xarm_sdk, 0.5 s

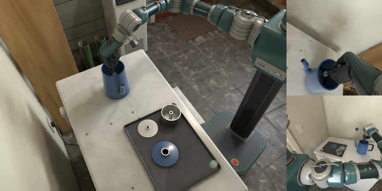R 539 -493 177, 1 0 -100, 91 -40 1, 0, tips 15 36 124, 16 55 125, 6 45 64, -10 41 58, -22 41 52. Base. Camera 934 175 966, -39 -45 -80, -73 68 -4
arm.set_servo_cartesian([538.6, -493.3, 176.6, 179.3, -0.1, 66.2])
arm.set_gripper_position(0)
arm.move_thumb(15.2, 36.3, 123.8)
arm.move_index(16.2, 55.0, 125.0)
arm.move_middle(6.4, 45.1, 64.1)
arm.move_ring(-9.9, 41.5, 57.5)
arm.move_little(-21.8, 41.3, 52.0)
base.move(0.0, 0.0, 0.0)

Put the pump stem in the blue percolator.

arm.set_servo_cartesian([538.9, -492.7, 151.7, 179.2, -0.2, 66.2])
arm.move_thumb(16.1, 42.7, 122.1)
arm.move_index(17.0, 49.7, 123.4)
arm.move_middle(6.3, 45.0, 63.9)
arm.move_ring(-10.4, 41.0, 58.2)
arm.move_little(-21.5, 41.3, 51.9)
base.move(0.1, 0.0, 0.0)
